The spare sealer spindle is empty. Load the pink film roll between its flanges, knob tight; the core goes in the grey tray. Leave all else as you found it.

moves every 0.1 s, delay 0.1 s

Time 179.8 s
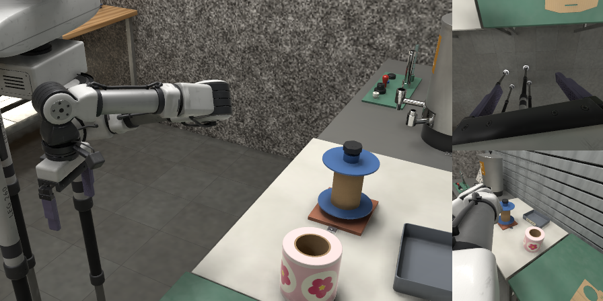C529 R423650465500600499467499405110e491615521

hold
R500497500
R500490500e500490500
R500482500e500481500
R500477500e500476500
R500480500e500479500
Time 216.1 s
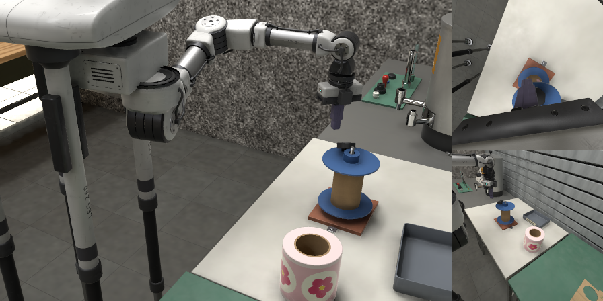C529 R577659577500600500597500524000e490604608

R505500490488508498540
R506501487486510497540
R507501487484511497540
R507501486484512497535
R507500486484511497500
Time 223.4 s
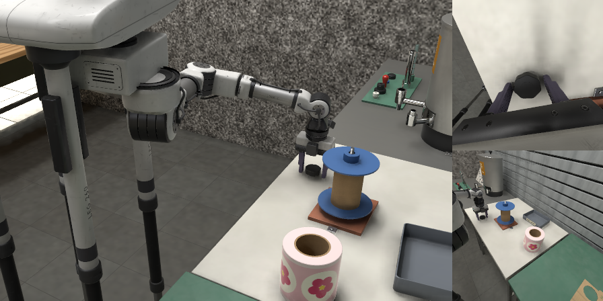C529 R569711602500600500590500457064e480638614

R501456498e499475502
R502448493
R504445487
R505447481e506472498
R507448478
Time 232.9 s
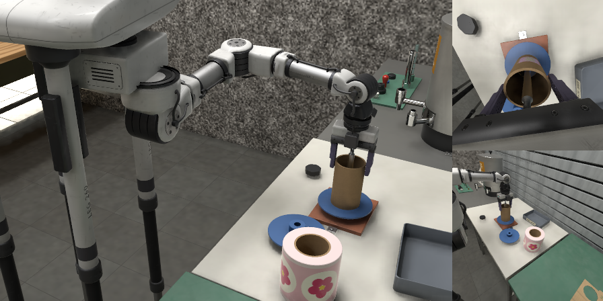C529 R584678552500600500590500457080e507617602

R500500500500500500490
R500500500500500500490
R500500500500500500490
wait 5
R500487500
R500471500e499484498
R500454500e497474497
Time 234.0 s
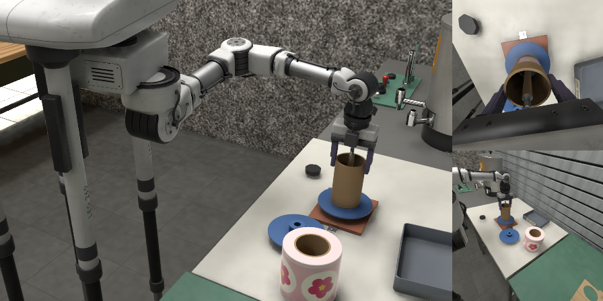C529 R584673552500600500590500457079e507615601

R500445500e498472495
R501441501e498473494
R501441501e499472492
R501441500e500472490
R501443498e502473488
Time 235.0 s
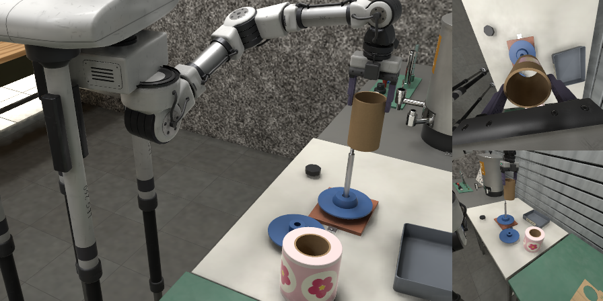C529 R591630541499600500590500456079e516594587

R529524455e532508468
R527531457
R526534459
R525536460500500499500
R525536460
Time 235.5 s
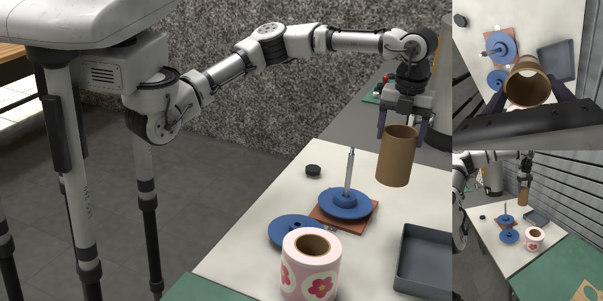C529 R605645519499600500590500457079e531601571

R525536460e524518465
R525537460e524518461
R526537460e521520459
R525536461e519521457
R522530467
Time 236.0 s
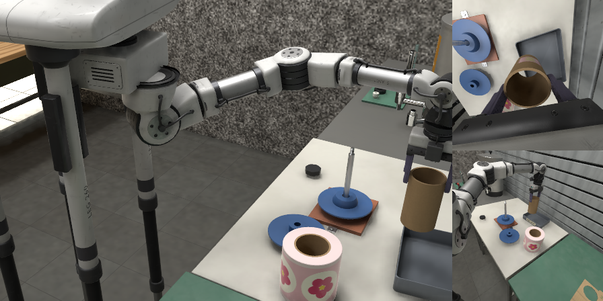C529 R617663499499600500590501457079e543611551

R516523475
R509513487
hold
hold
R500500500
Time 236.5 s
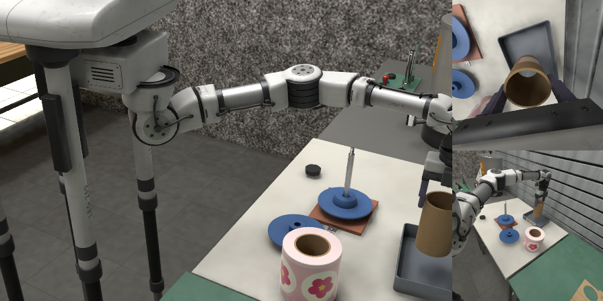C529 R621669492500600500590500457079e546615543

hold
R500506500
R500516500
R500527500
R500535500
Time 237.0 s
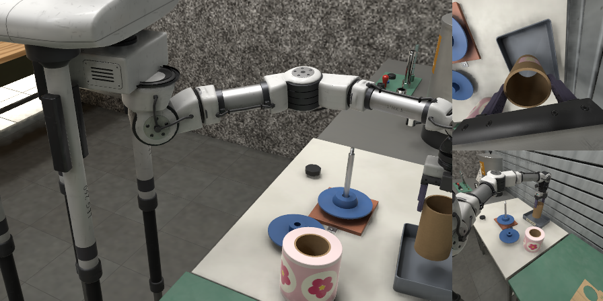C529 R621675492500600500590500457079e546618543

R500534500e501516502
R499527500e501511501
R500516500e500504500
R500509500e501504499
R500503500500500500521
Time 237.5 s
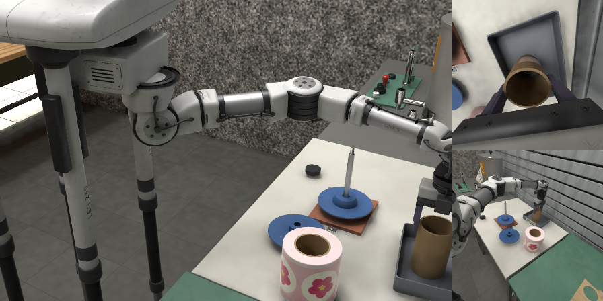C529 R621686492500600499590500457079e546623543

hold
hold
hold
hold
R500500500
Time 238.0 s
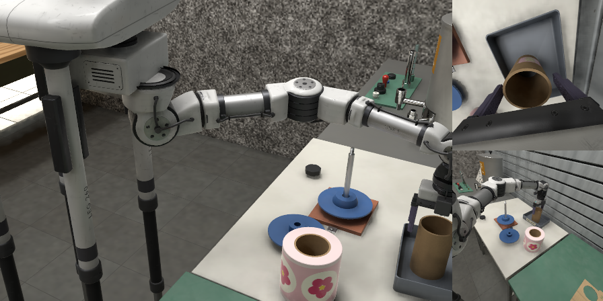C529 R621687492500600500590500457100e546624543

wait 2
R500487500
R499475500
R492466498
R483468494500500500460
R469478489500500500460e493482521
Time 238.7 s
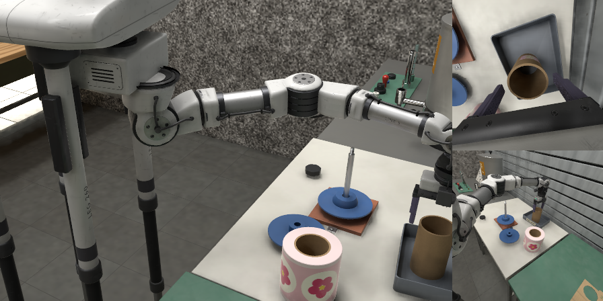C529 R619677491500600500590500457100e545618546

R456489485500500500460e492484525
R449497484e491488526
R447498482500500501466e492492521
R447498481e494493515
R447499482e494493513
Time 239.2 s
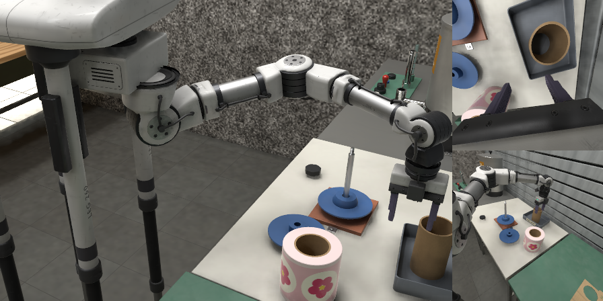C529 R597672484501600500590499457058e541612557

R447499482e495493510
R447499482e496494507
R447499482e497494504
R449499483e498494501
R457499485e499494499
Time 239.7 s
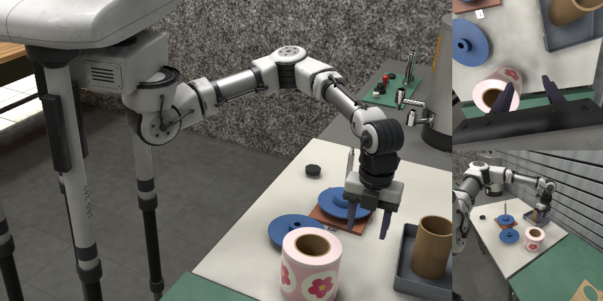C529 R571672475501600500590499457058e539608560

R468499488
R482500493
hold
hold
hold
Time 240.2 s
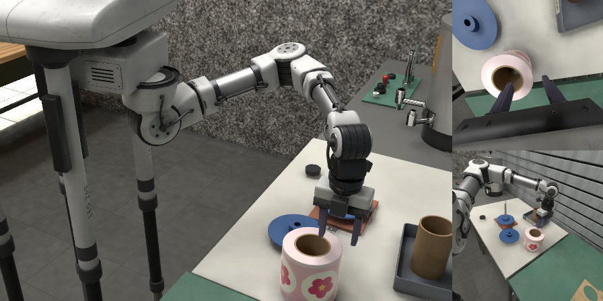C529 R559672471500600500590500457058e539607560

hold
R500510500
R499521500
R498530501
R498531501
R499529500e503512498
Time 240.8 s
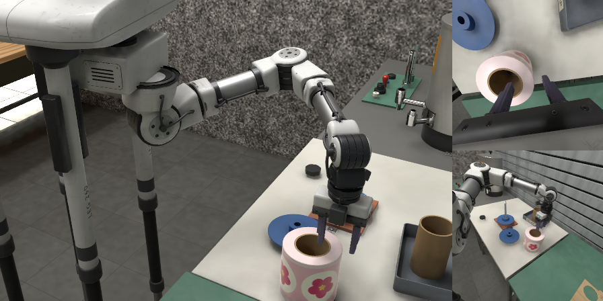C529 R559680471500600500590500457058e540613560

R499524500e502509499
R500514500e501504499
hold
hold
R500500500500500500460
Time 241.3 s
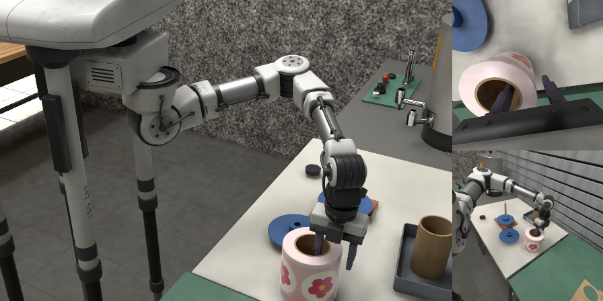C529 R559688471500600500590500457058e541615559

R500500500500500500460
R500500500500500500460
hold
R500500500500500500460
R500500500500500500466
hold
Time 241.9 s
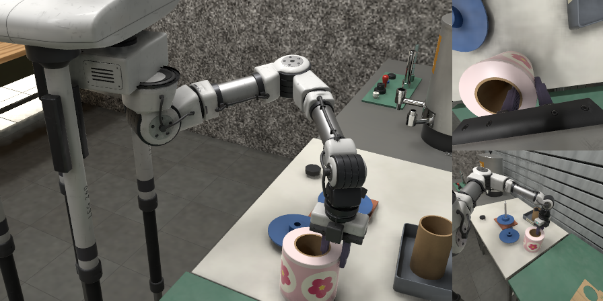C529 R559688471501600500590499457030e541615559

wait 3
R501490501
R502479504
R506465513
R510453523
R515452532e485481523
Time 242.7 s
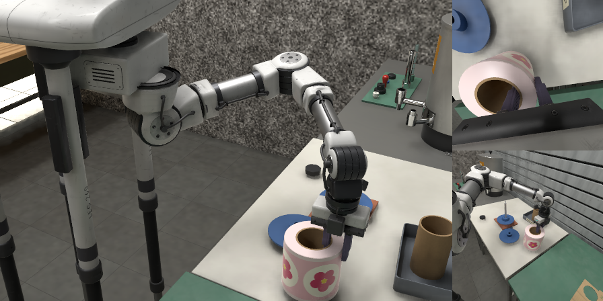C529 R561680474501600500590498456030e538611564

R518455537e482481526
R519459540e481482525
R519459540e481484523
R519458540e482485520
R519459541e483487518
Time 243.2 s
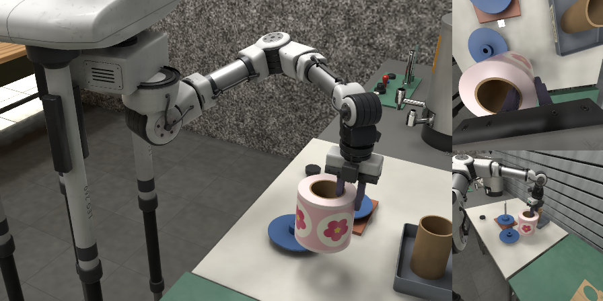C529 R570660493501600499590499456030e528603577

R519458541e484486515
R519459540e485487512
R519458540e486486509
R519460541e488487507
R520464543e489489506
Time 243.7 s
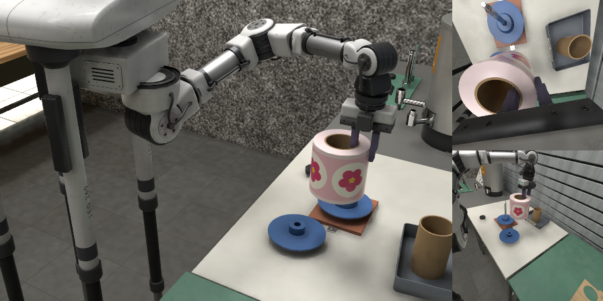C529 R580641514501600499590499456030e521597584

R521469546e491492505
R523478549e493497505
R523486550e495500505
R520493544e498501503
R517496537e498502502
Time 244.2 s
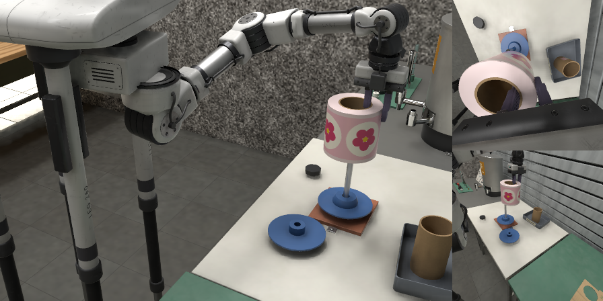C529 R591630537501600499590498456030e517596587

R511501524e501503500
R506505514e501504500
R502503505e502501498
Re502499498
R498496500
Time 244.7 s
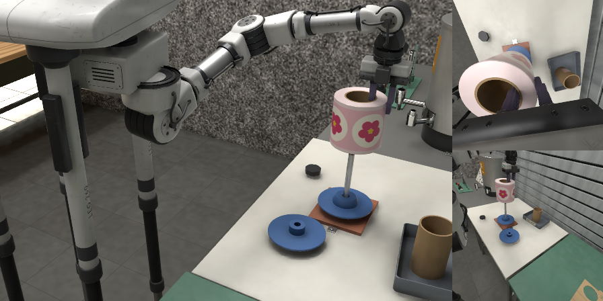C529 R596633547502600499590498456030e517598588

hold
R498496500501500503500
hold
hold
R499496500
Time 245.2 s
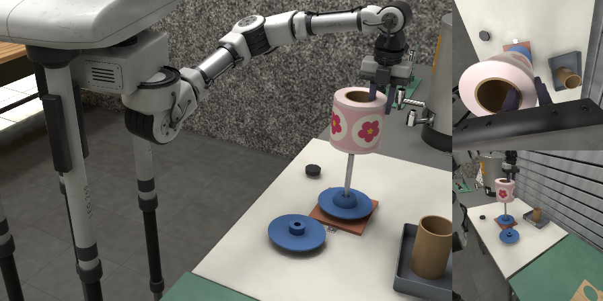C529 R595633546500600499590499456030e517598588

hold
hold
R498495500
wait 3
R498509501
R497523501e498511506
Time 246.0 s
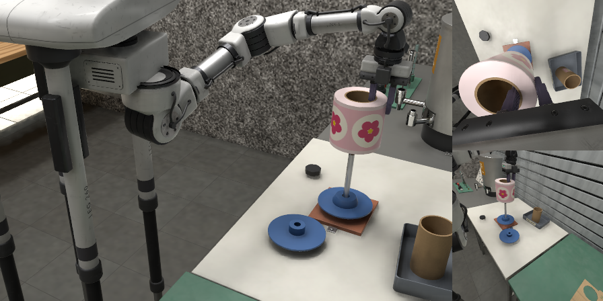C529 R595632546501600499590499457030e517599588

R496539502501500503500e497517509
R496545502e498521509
R496550501e499523508
R497550500e498525508
R498549500e500523505
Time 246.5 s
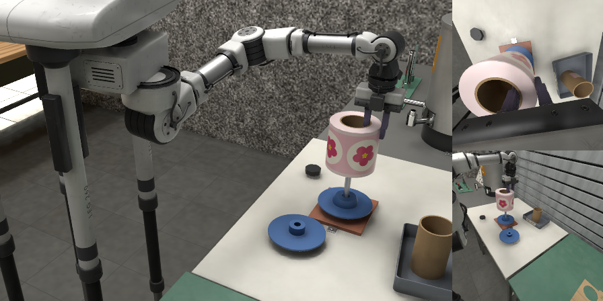C529 R594656547501600499590499457030e516610594

R498545500e500523504
R499535499e501516501
R500524499e501512500
R500515499e503507498
R500511499e501505499
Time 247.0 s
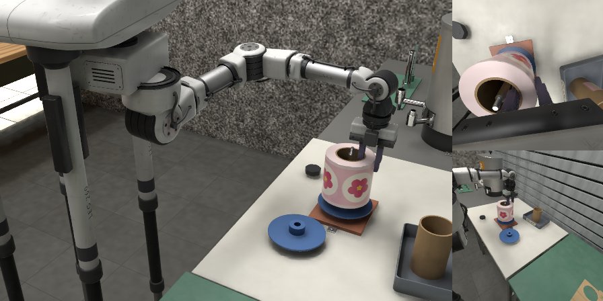C529 R595676547500600500590500457030e517620595

R500507499e500501499
R500506500500500500514e501500499
R499502500
hold
hold
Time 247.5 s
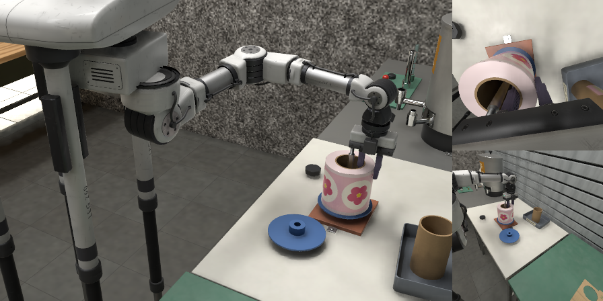C529 R595680547501600500590499457030e517620595

hold
hold
hold
R500501500
hold
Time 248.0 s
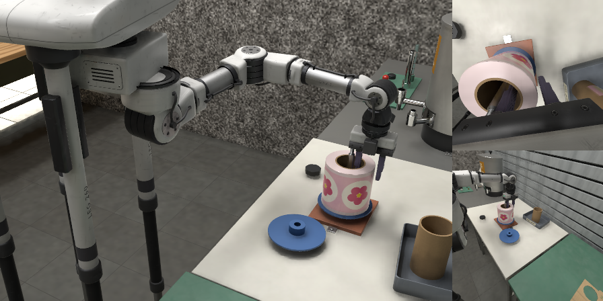C529 R595680547500600500590500457044e517620595

hold
hold
hold
R501500500
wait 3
R500487500
R500472500
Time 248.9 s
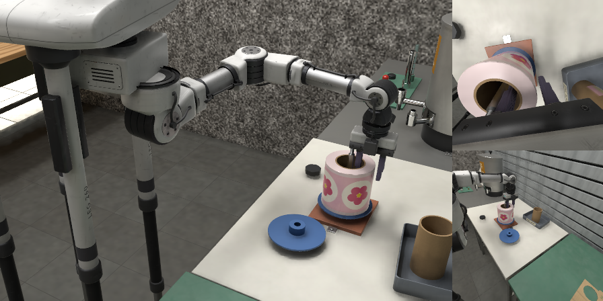C529 R595680547500600500590500457044e517620594

R500455501
R498448500e499473496
R491452496e496473498
R481463490501500500522e491477502
R466480483
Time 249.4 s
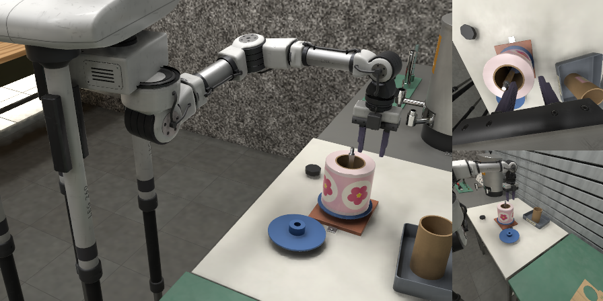C529 R593658546501600500590499457044e515609594

R455493477500500501500
R449505475
R449512474e483499512
R452522475
R455530477
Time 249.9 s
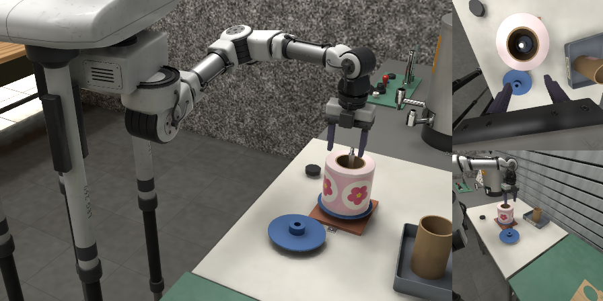C529 R570658534501600500590500457066e506607600

R461539480
R466545483
R471549485e499519505
R474549487
R479542489
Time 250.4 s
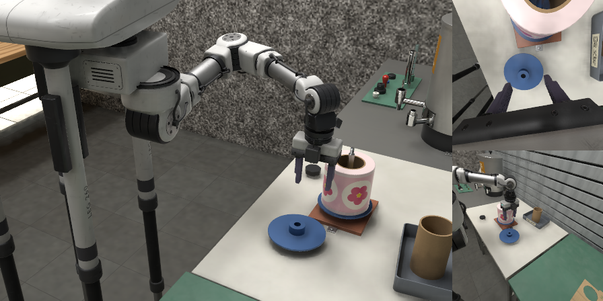C529 R553679525500600500590500457066e505616603

R484532492
R491518496
hold
hold
hold
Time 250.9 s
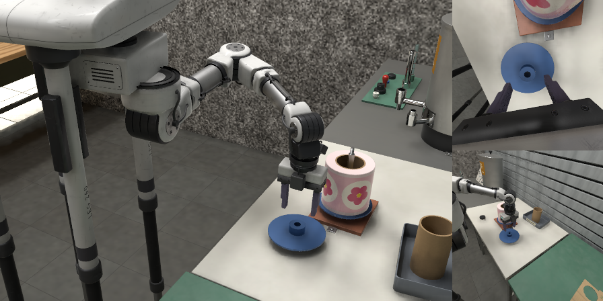C529 R547690523500600500590500457066e506621603

hold
R500509500
R500519500
R500527500
R500527501e501512501
R499525500e502511499
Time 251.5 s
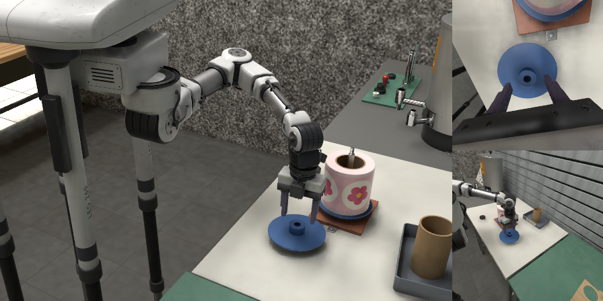C529 R547700523500600500590500457066e507626603

R499521500e502508500
R500513499
R501504500
R500501500
R500500500500500500460
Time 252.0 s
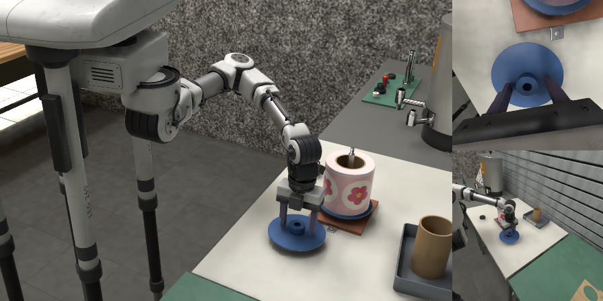C529 R547705523500600500590500457066e507628602

R500499500500500500460
R500499500500500500460
hold
hold
R500500500500500500460
R500500500500500500460
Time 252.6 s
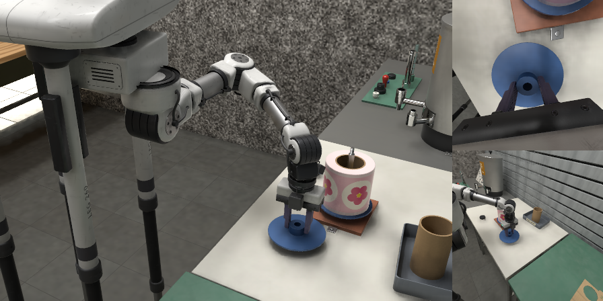C529 R547705523500600500590500457042e507628602

R500500500500500500490
R500500500500500500490
R500500500500500500490
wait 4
R500487500
R500473501
R502457502
R503449503e494473502
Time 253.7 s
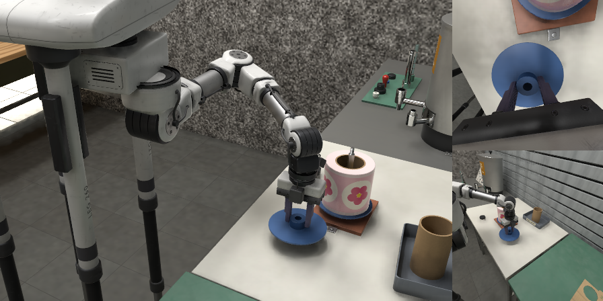C529 R547696523500600500590500457042e506624603

R506444505e493469501
R509444507e493470500
R511445508e493475500
R513446509e494476499
R517449513e494479499
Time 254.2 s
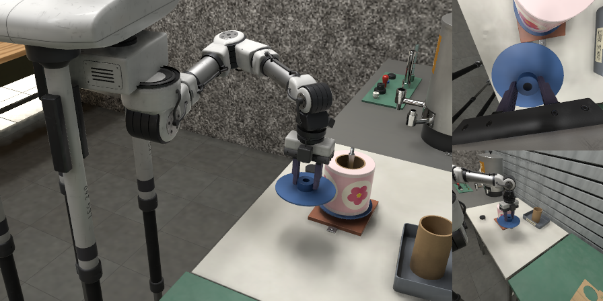C529 R551668526500600500590500456042e502610603

R522452518e496481497
R530461524e498486497
R536470528
R541480532
R543488534
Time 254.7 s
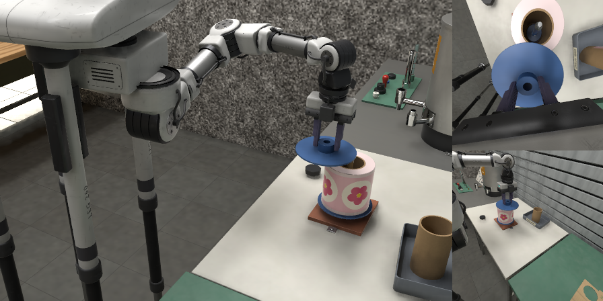C529 R567649538500600499590500456042e502604602

R543495534e510501494
R540500531
R529504523
R518508514
R508507506
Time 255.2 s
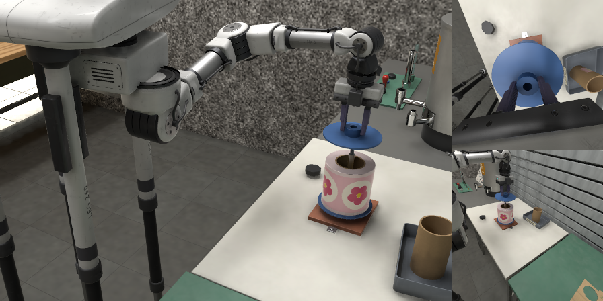C529 R583649551499600500590500457042e507606599

hold
hold
hold
hold
R500507500
R499515499
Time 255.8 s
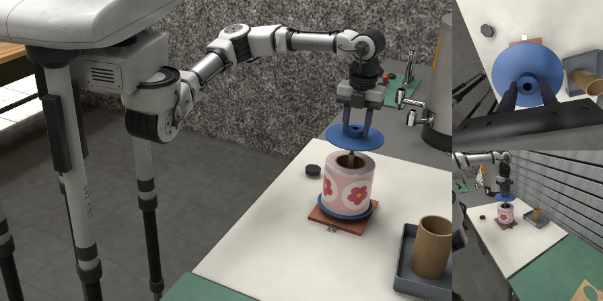C529 R584650552500600500590500457042e507607599

R499521499
R500521500e499509503
R500522500e498507503
R500523500
R500524499
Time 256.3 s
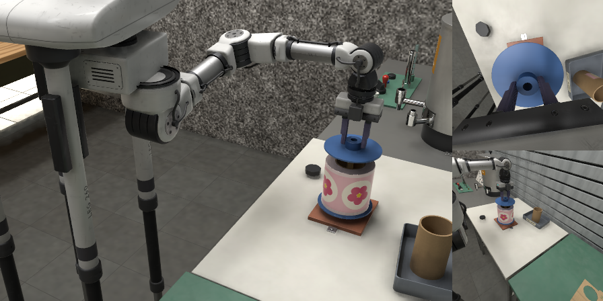C529 R584661552500600500590500457042e507612601

R500522500
R499515499
R500508500500500499519
hold
hold
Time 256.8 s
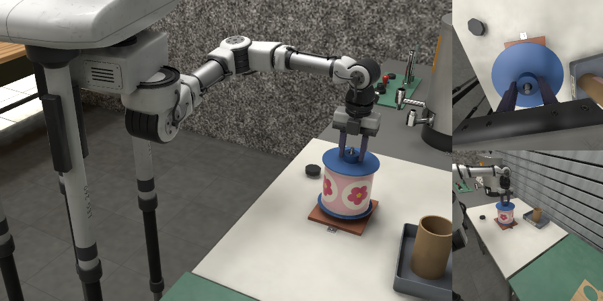C529 R584668552500600500590500457042e507616601

hold
hold
hold
hold
hold
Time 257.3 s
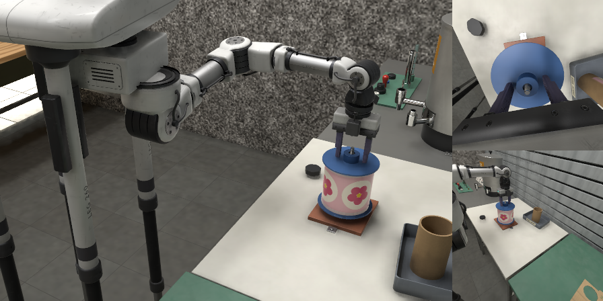C529 R584669552500600500590500457061e507616601

R500485500
R499470501
R497463510e494480500
R494468523500500500512e486482505
R489481540e477491512
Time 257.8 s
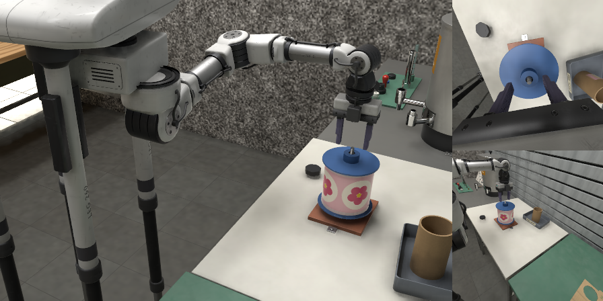C529 R583657556501600500590500457061e504610602

R485495551e469502518
R484509557e467509519
R484518555e469513517
R485529550e471517515
R487538545e474521513
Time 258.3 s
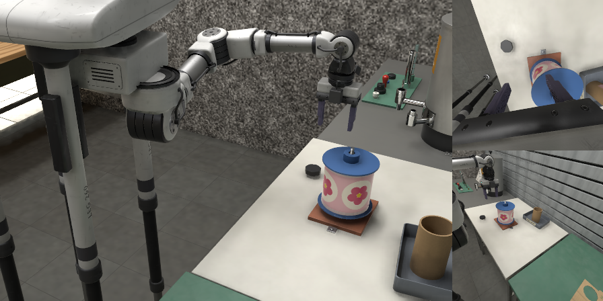C529 R575661582500600500590500457073e489614611

R489546537e480524510
R491551531e483527508
R492554526500500500500e486528506
R493554524e489526505
R494547520
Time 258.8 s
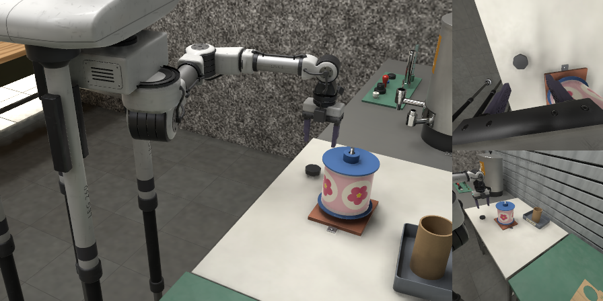C529 R570687598500600500590500457073e480627614

R496536515
R497520508
hold
hold
hold
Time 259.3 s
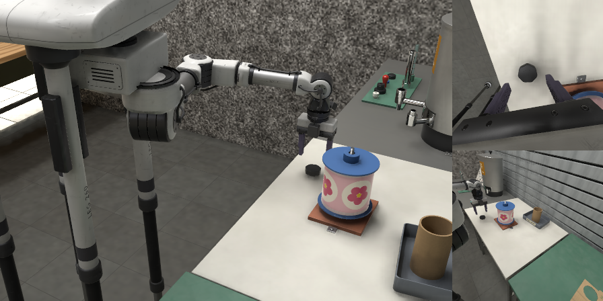C529 R569697602500600500590500457073e479633615

hold
R501509500
R501519500
R500527500e501511499
R500528500
R500526500
